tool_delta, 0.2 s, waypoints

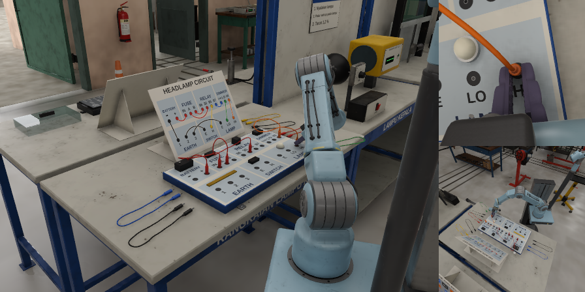R 321 644 1381, -49 74 46, 70 2 71, 11. Base. Camera 666, 0 43 90, 100 0 0

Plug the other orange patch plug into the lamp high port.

R499500501500499500507 B500500500
